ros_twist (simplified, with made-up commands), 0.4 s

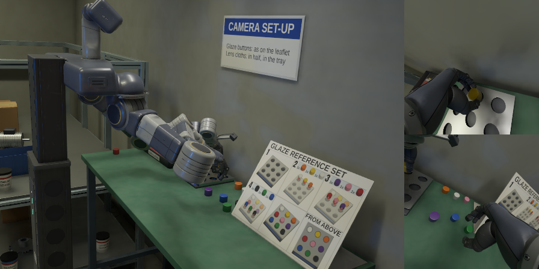R 405 -223 118, 8 0 -100, 96 -26 8, 44, tips 15 17 124, 23 76 125, 6 76 125, -10 40 66, -22 39 59. L 600 31 50, 9 0 -100, -70 -71 -6, 27, tips 15 -24 125, 24 -66 126, 6 -66 125, -10 -40 65, -21 -40 59. Base. Camera -327 -1313 627, 51 82 -26, 86 -51 6

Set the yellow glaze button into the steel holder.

right_twist: {linear: {x: 0.000, y: 0.000, z: 0.000}, angular: {x: 0.00, y: 0.00, z: 0.00}}
right_gripper: {position: 0.044}
right_thumb: {thumb_x: 0.000, thumb_y: 0.000, thumb_z: 0.000}
right_index: {index_x: 0.000, index_y: 0.000, index_z: 0.000}
right_middle: {middle_x: 0.000, middle_y: 0.000, middle_z: 0.000}
right_ring: {ring_x: 0.000, ring_y: 0.000, ring_z: 0.000}
right_little: {little_x: 0.000, little_y: 0.000, little_z: 0.000}
left_twist: {linear: {x: 0.000, y: 0.001, z: -0.017}, angular: {x: 0.00, y: 0.00, z: 0.00}}
left_gripper: {position: 0.023}
left_thumb: {thumb_x: 0.000, thumb_y: 0.000, thumb_z: 0.000}
left_index: {index_x: 0.000, index_y: 0.000, index_z: 0.000}
left_middle: {middle_x: 0.000, middle_y: 0.000, middle_z: 0.000}
left_ring: {ring_x: 0.000, ring_y: 0.000, ring_z: 0.000}
left_little: {little_x: 0.000, little_y: 0.000, little_z: 0.000}
cmd_vel: {linear: {x: 0.000, y: 0.000}, angular: {z: 0.000}}
